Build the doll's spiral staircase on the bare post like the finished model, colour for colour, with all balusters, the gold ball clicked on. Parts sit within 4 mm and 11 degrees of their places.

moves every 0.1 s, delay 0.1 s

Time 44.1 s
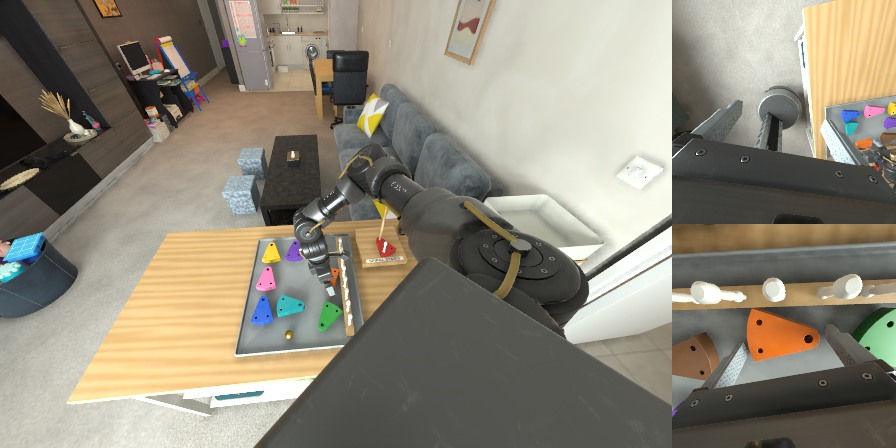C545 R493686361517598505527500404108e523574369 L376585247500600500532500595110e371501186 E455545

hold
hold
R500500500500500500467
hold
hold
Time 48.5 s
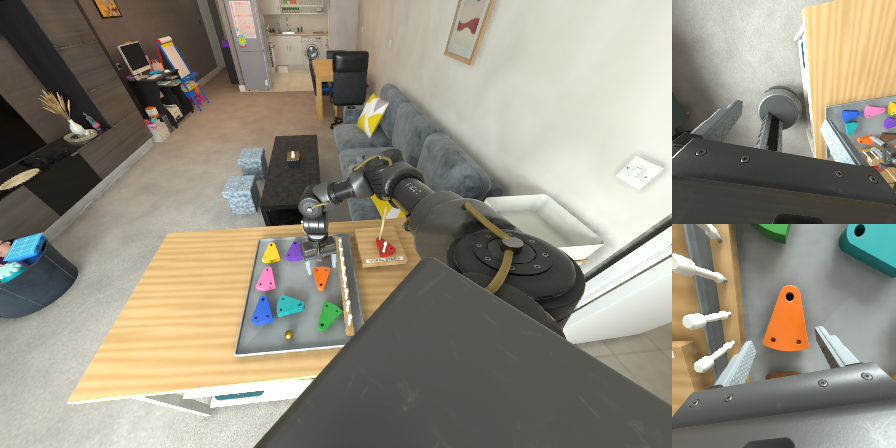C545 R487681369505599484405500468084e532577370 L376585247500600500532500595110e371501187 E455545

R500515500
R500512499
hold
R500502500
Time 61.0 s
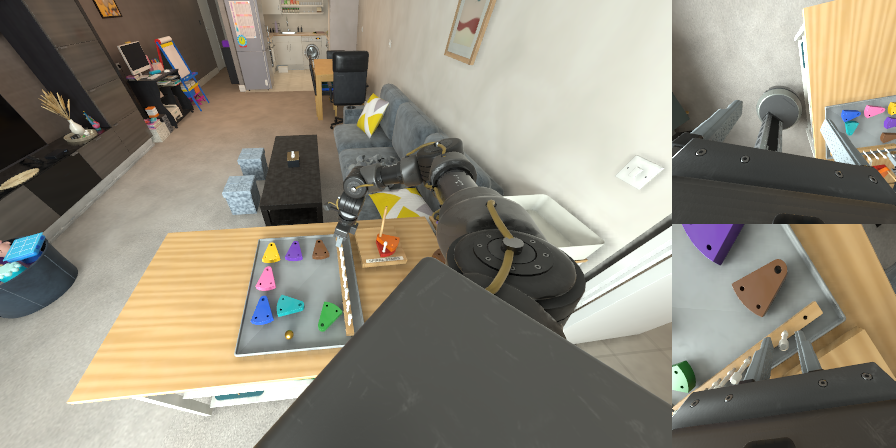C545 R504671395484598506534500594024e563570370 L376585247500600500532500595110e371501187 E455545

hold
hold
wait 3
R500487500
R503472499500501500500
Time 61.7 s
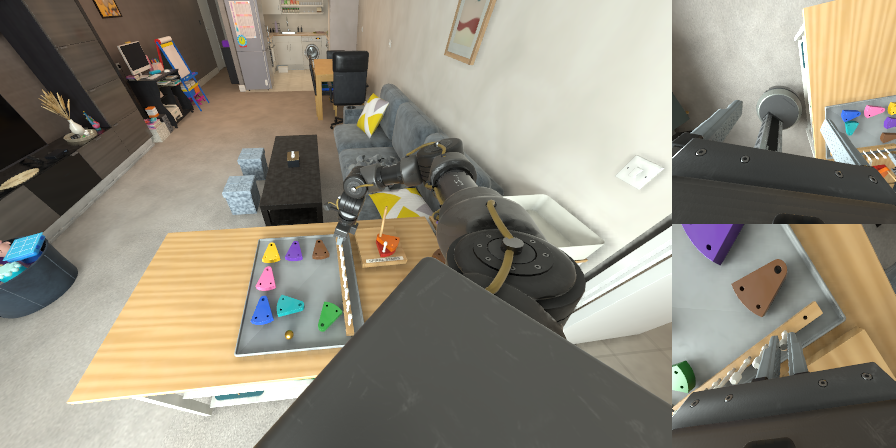C545 R504671395484598506534500594011e563570370 L376585247500600500532500595110e371501187 E455545

R516461499500505500500
R531458498500509500500
R544457498500512500500
R550459498499514500500
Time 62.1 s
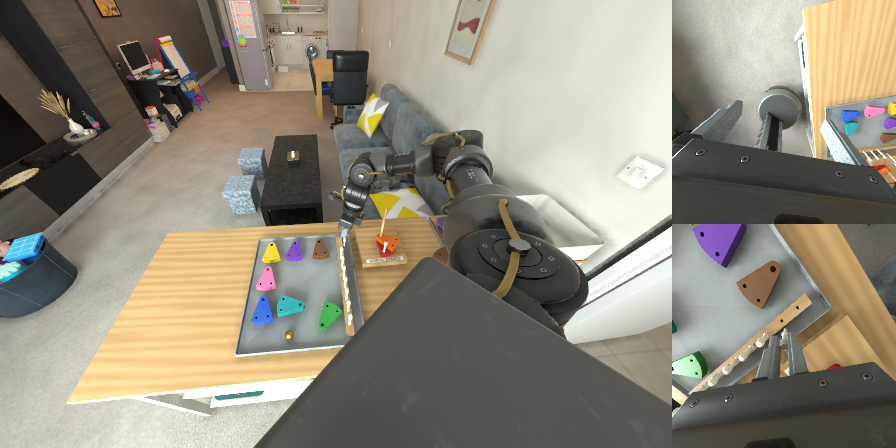C545 R510657395484598507540500592011e573563368 L376585247500600500532500595110e371501186 E455545

R557468497499516500500
R561478497500518500500
R562488497500518499500
R561496497499518499500
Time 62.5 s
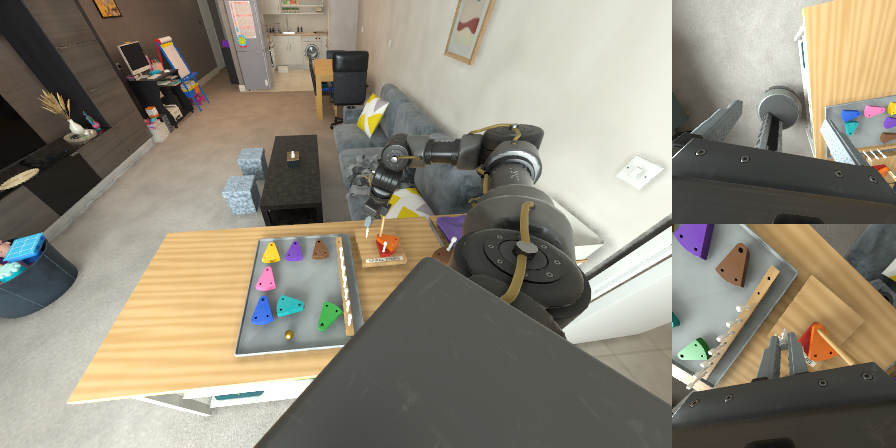C545 R532644394485598511559500581011e593557359 L376585247500600500532500595110e371501187 E455545

R550511497499514500500
R535523498500510500500
R520524499500506500500
R510517500
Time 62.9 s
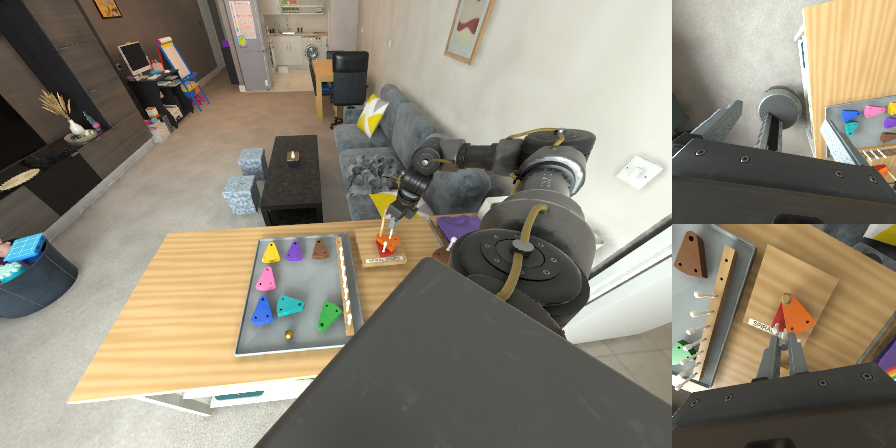C545 R552647393488598512574500567011e605556350 L376585247500600500532500595110e371501187 E455545

R504508500501501500500
R501502500
hold
hold
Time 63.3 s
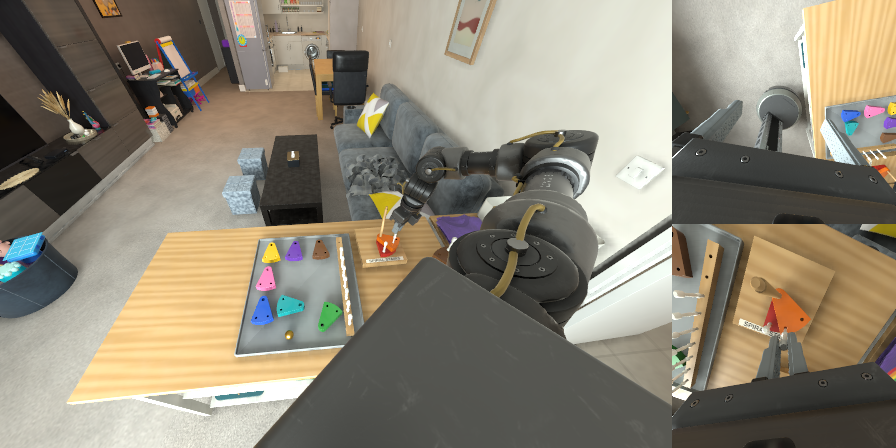C545 R556651392489598514576500565011e606556349 L376585247500600500532500595110e371501186 E455545

hold
hold
hold
hold
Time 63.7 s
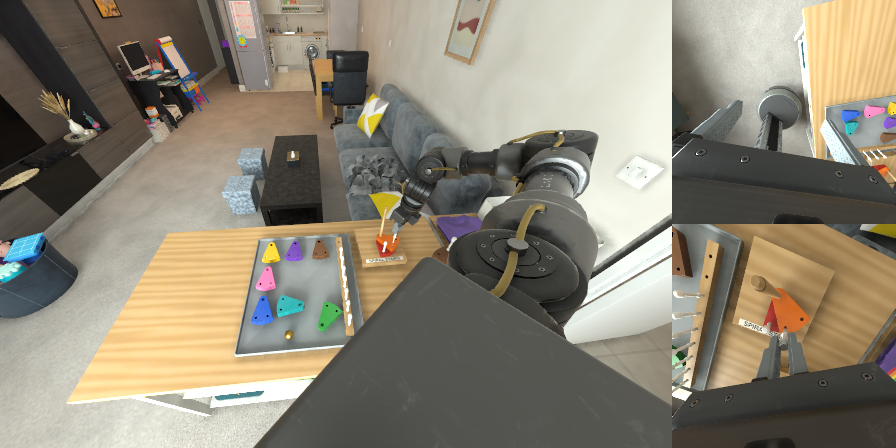C545 R555651392488598514576500565011e606556349 L376585247500600500532500595110e371501186 E455545

hold
R499500499
R499500500
hold
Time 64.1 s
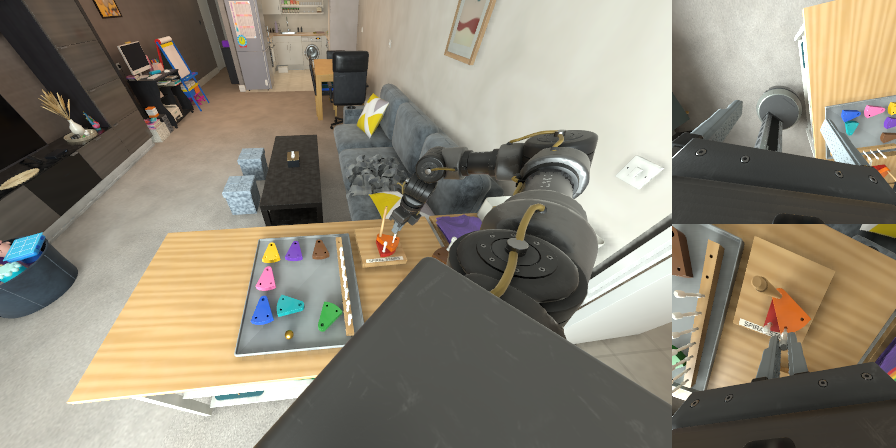C545 R555651392488598514576500565011e606556349 L376585247500600500532500595110e371501187 E455545

hold
hold
hold
R500502499
R500504499499500500500
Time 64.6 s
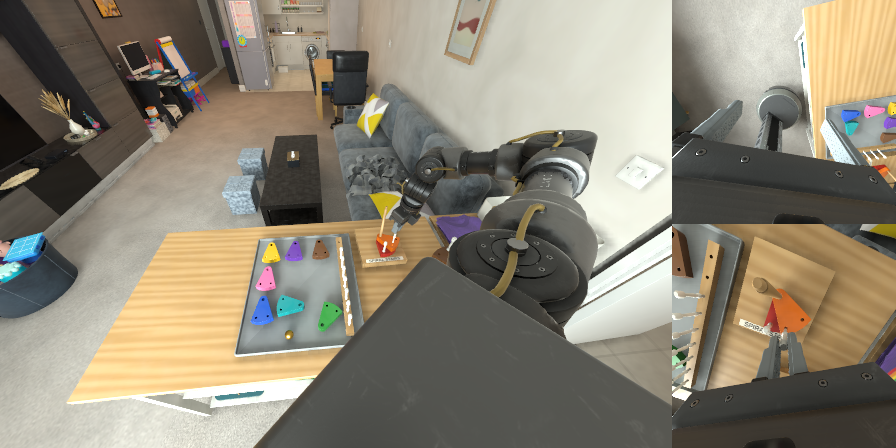C545 R555651392488598514576500565011e606556349 L376585247500600500532500595110e371501187 E455545

R500506500
R500506500
R500506500500500499500
R500505500
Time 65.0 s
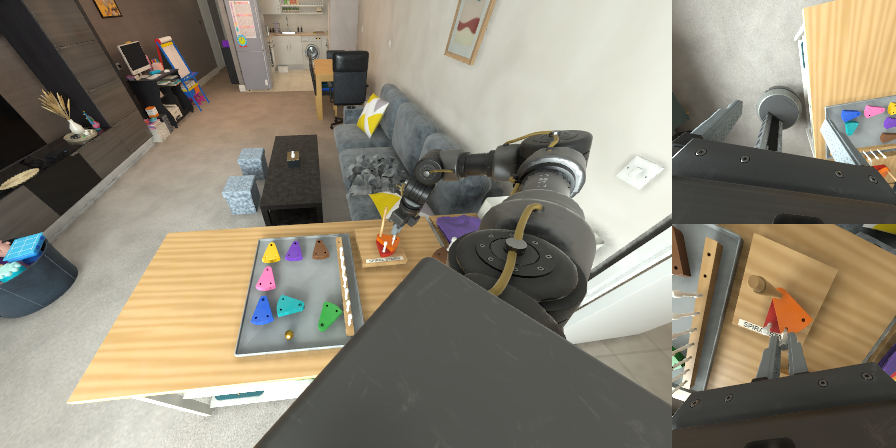C545 R555654392489599513576500565011e605556350 L376585247500600500532500595110e371501186 E455545

R500505500
R501505500
R500505500
R500506500
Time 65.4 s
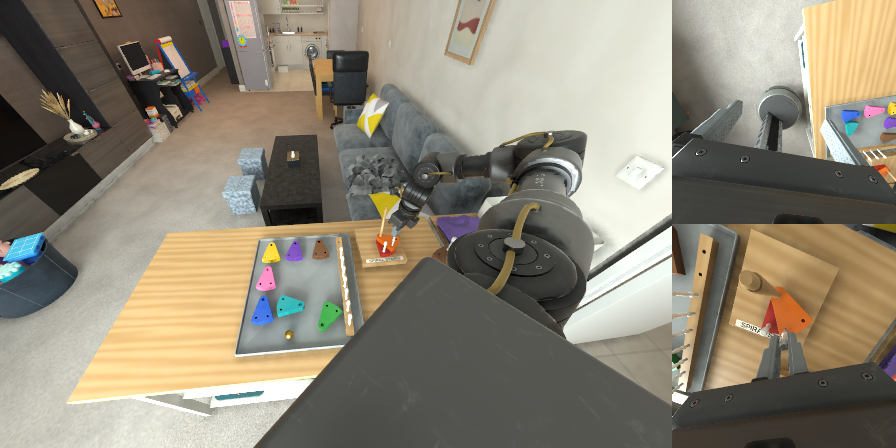C545 R555656392489599513576500565011e604557351 L376585247500600500532500595110e371501187 E455545

R500506500
R501506500
R500505500
R500505500
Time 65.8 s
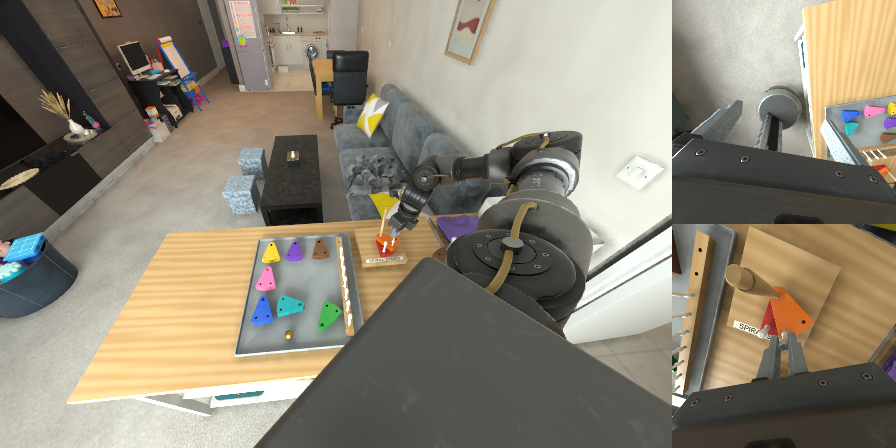C545 R555658393489599513576500565011e604557351 L376585247500600500532500595110e371501186 E455545

R500505500
R501505500
R500506500
R500506500
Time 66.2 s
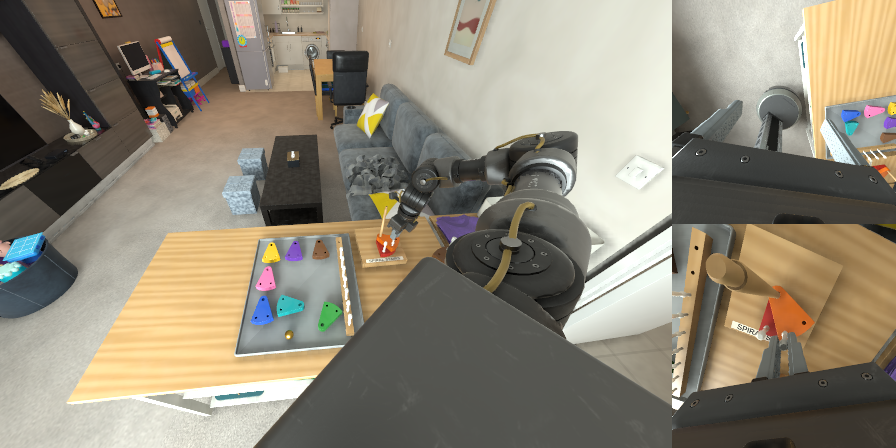C545 R556661393489599513576500565011e603558352 L376585247500600500532500595110e371501187 E455545

R499505499
R499504499
R499503499
R500502500500500500518
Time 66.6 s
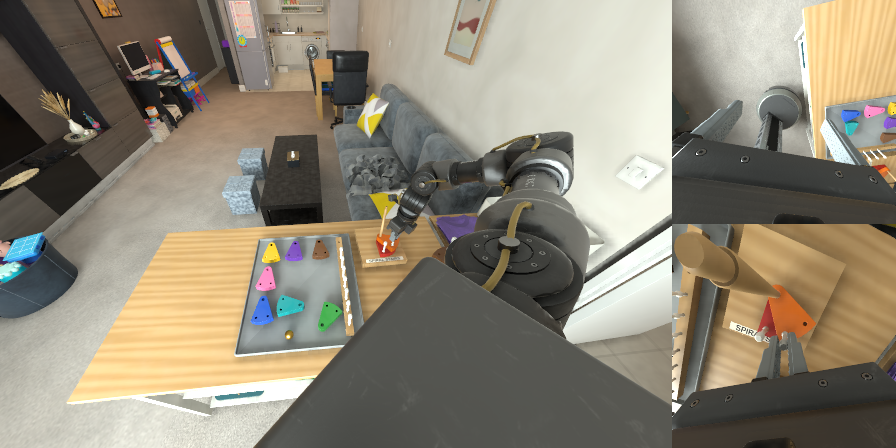C545 R555663392489599513576500565011e602559352 L376585247500600500532500595110e371501187 E455545

R500500500
hold
hold
hold
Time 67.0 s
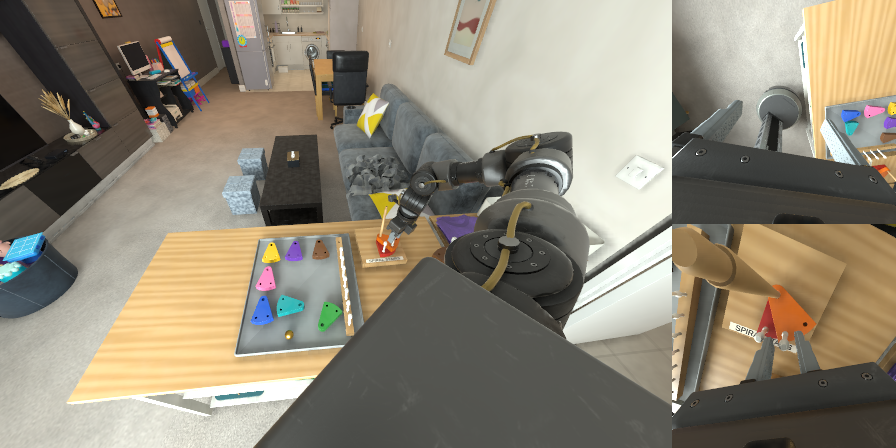C545 R555663392489599513576500565029e602559352 L376585247500600500532500595110e371501187 E455545

hold
hold
hold
R501500500
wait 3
R500485499
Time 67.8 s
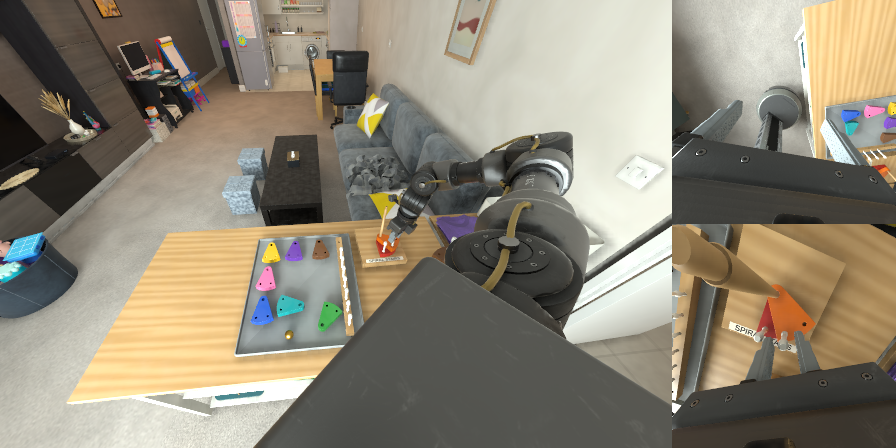C545 R555663393489599513576500565029e602559352 L376585247500600500532500595110e371501187 E455545

R498469499
R492452500500501500500
R485443499
R480437499500501500500
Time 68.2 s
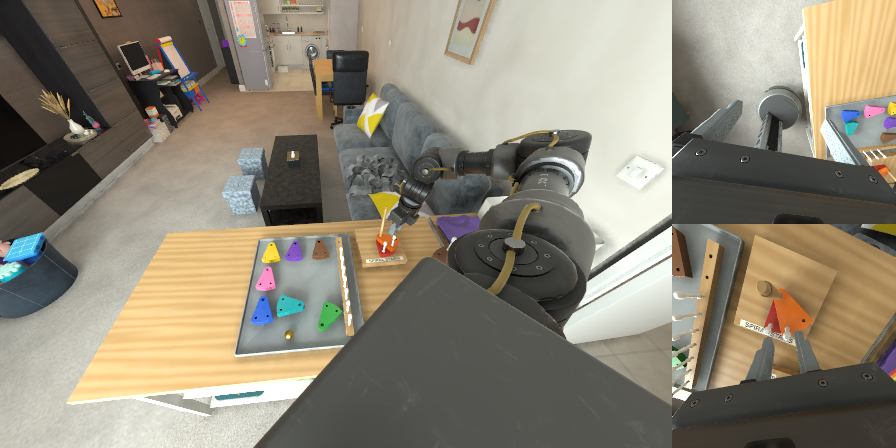C545 R553649392489599513576500564029e605556350 L376585247500600500532500595110e371501187 E455545

R475437499500501500503
R462454499500502500500
R446474498499503500540e462496529 Le500500499
R435497498499504499540
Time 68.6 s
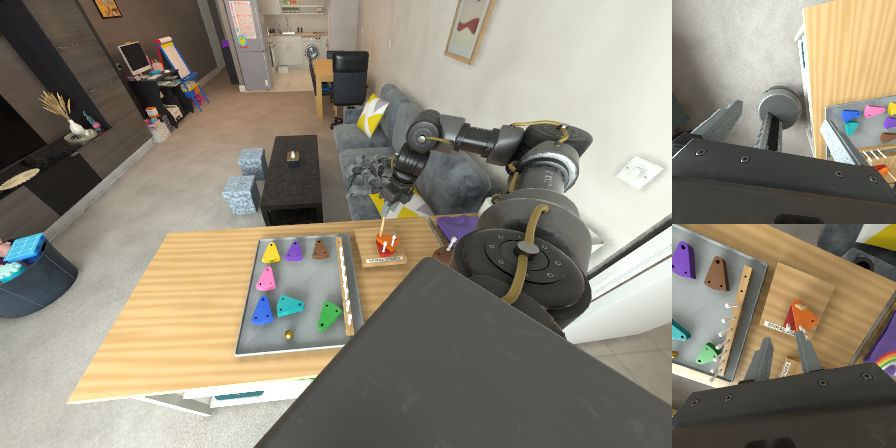C545 R541628392489598514578500563039e602554353 L376585247500600500532500595110e371501187 E455545

R433511498500504499538
R436525496500504500500e444501529 Le500500499
R438530496500503501500
R440531497500503501500
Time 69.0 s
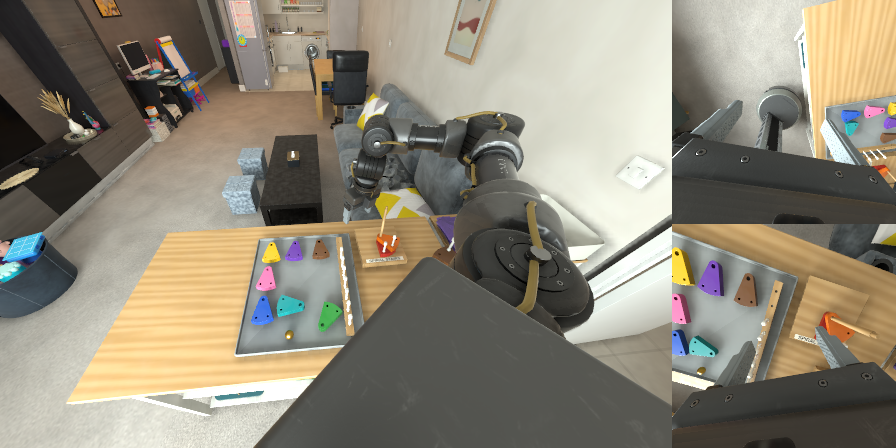C545 R515633390491599514581500558084e581553366 L376585247500600500532500595110e372501186 E455545

R439533496500503500500
R438533497500504501500
R438533497500504501500
R439532497501503500500
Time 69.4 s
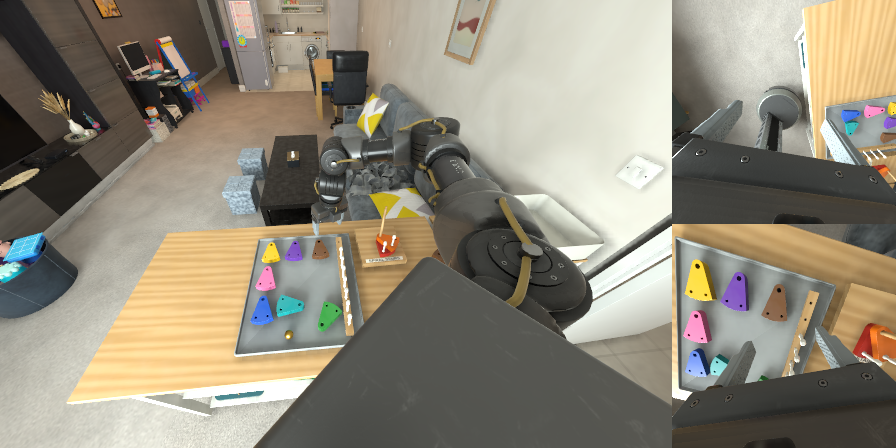C545 R489647389491599514584500554084e555559373 L376585247500600500532500595110e371501186 E455545

R439532497501503500500e436520497
R438532497501503501500e435522492
R439532497500503501500
R439533497500503501500
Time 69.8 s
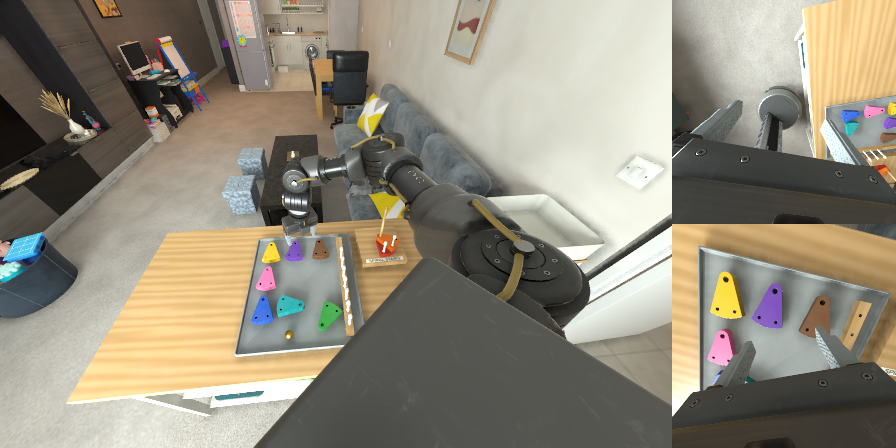C545 R464660388492599515587500550084e529567372 L376585247500600500532500595110e371501187 E455545

R440532497501504500500
R446529498501503500500
R455524498501502501500
R469516499501502501500
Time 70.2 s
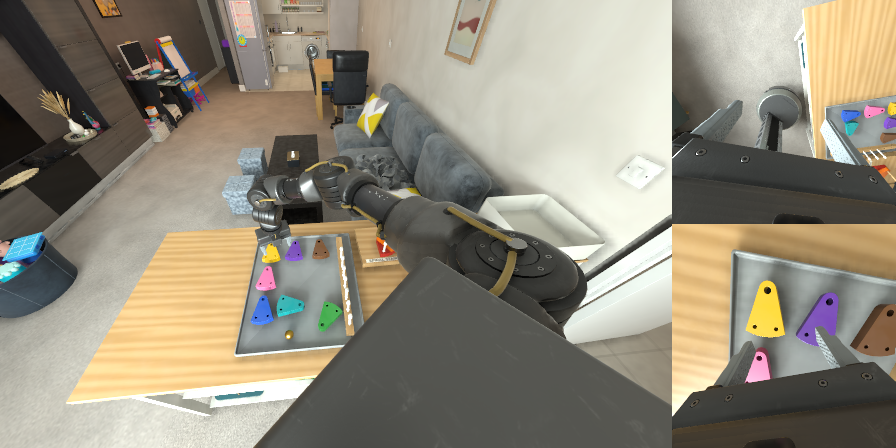C545 R441673387493599515589500546084e501577361 L376585247500600500532500595110e372501186 E455545

R481510500
R492505501
R498502501
hold
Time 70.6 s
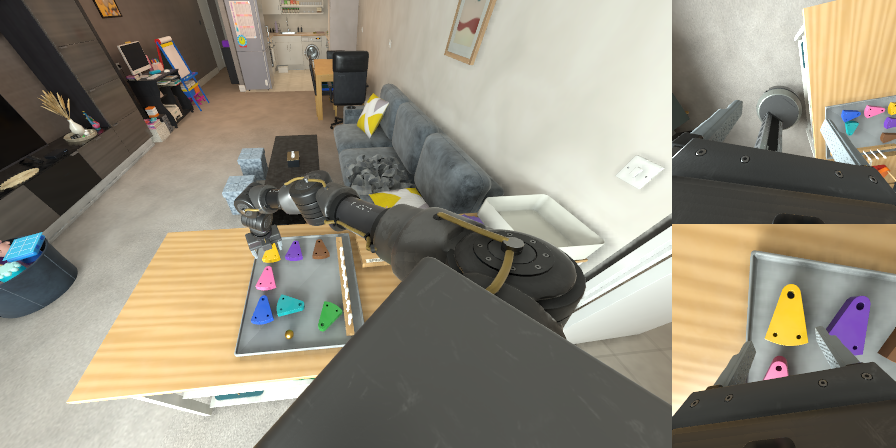C545 R434676387492598516589500545084e488581352 L376585247500600500532500595110e371501187 E455545

hold
hold
R500508501
R501517501500501500500
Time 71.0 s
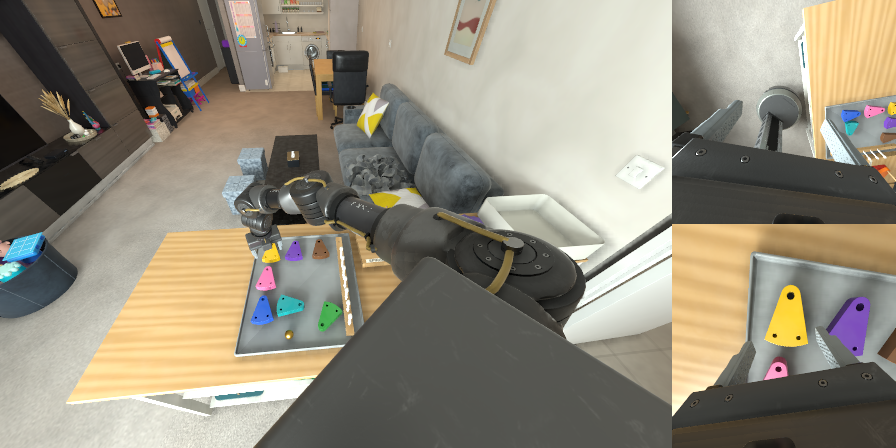C545 R433677387492598516589500545084e489581352 L376585247500600500532500595110e371501187 E455545

R501521501
R500519501
R500515500
R500511500
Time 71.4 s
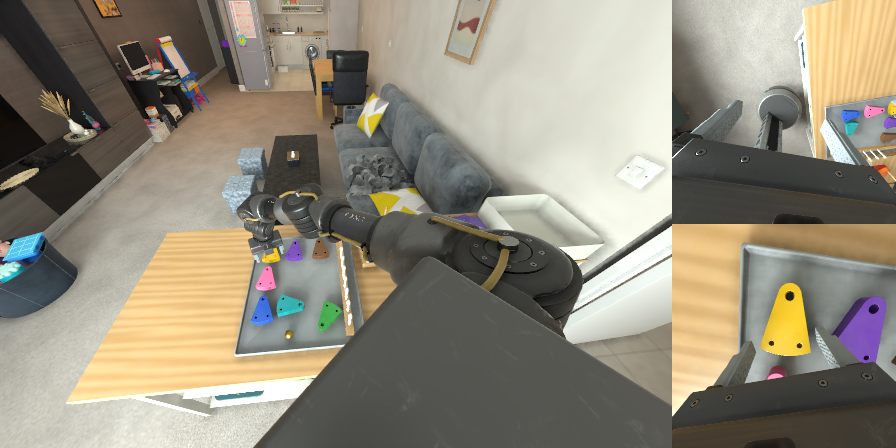C545 R434685387492598516590500544084e485587347 L376585247500600500532500595110e371501186 E455545

R501506500
hold
hold
R500500501500500500466
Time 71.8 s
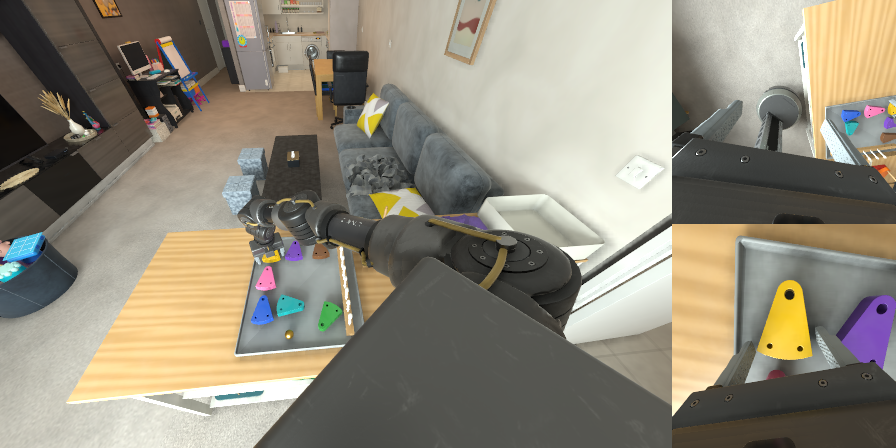C545 R434687387492598516590500544084e483589344 L376585247500600500532500595110e371501187 E455545

hold
hold
hold
hold
